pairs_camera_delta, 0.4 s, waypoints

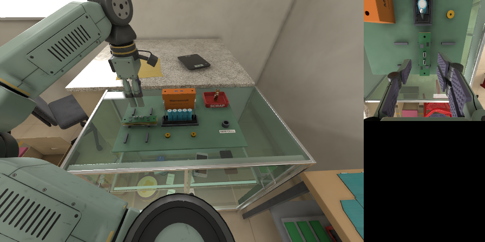R -153 -84 472, 1 68 73, 4 73 -68, 47. Base. Head -3 47. Camera 433, 0 -69 -73

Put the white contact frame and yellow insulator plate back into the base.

position x=-20 y=+56 z=+57 rotation rx=-0.3 ry=-0.2 rz=+0.3 | head pan=+0.0 tilt=-0.1
